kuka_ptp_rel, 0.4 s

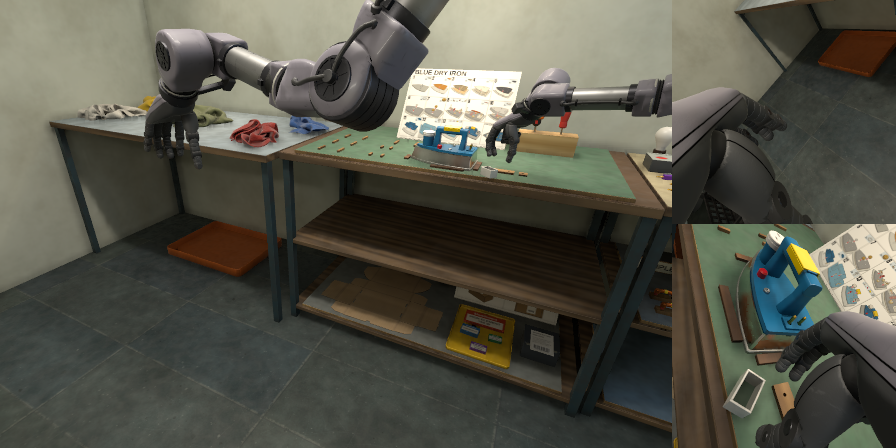R joints -35 16 120 -10 -53 41, 288 -368 857, 0 0 -100, 92 -40 0, 54, tips 15 12 124, 24 81 126, 5 81 125, -11 40 66, -27 38 60. L joints 21 21 80 23 -65 -4, 593 425 931, 0 0 -100, -100 0 0, 96, tips 15 12 123, 26 -105 124, 5 -106 125, -16 -106 122, -40 -102 103. Torso joints 556. Base. Camera -173 708 1141, 66 -61 -43, -68 -74 1

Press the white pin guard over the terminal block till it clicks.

R: PTP_REL {A1 3.62, A2 -4.37, A3 -3.87, A4 -0.70, A5 0.67, A6 -4.26}
R: GRIP(53.7)
L: PTP_REL {A1 -0.11, A2 -0.04, A3 0.12, A4 -0.03, A5 -0.02, A6 0.06}
